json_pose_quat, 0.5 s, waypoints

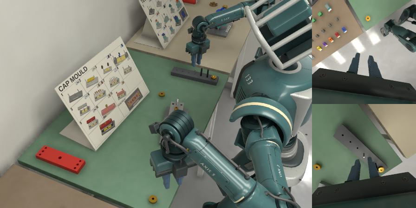R 411 -342 92, 0 0 -100, -51 -86 -1, 22. L 220 479 302, 0 0 -100, -72 -70 0, 24. Base. Camera 61 967 1046, 29 -68 -68, -92 -40 1
{"right": {"position": [0.411, -0.342, 0.092], "rotation": [0.003, -0.964, 0.266, -0.001], "gripper": 0.022}, "left": {"position": [0.220, 0.479, 0.302], "rotation": [0.001, 0.921, -0.389, 0.001], "gripper": 0.024}, "base": [0.000, 0.000, 0.000]}

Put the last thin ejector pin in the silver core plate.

{"right": {"position": [0.412, -0.341, 0.058], "rotation": [0.001, -0.964, 0.267, -0.001]}, "left": {"position": [0.220, 0.479, 0.301]}}
